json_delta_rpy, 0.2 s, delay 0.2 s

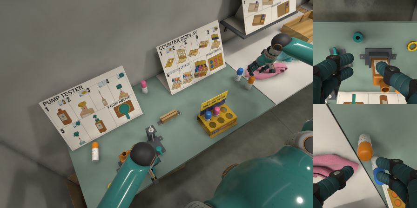R 494 -458 149, 20 -7 -98, 35 94 0, 32, tips 0 -25 145, 12 24 147, -12 24 146. L 349 293 188, 20 0 -98, 4 100 0, 32, tips 0 25 146, 12 -24 146, -12 -25 147. Base. Camera 99 324 945, 52 -23 -82, -50 -86 -7

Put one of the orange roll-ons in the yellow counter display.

{"right": {"position": {"x": 1.3, "y": -0.3, "z": -26.8}, "grip": 0.30}}
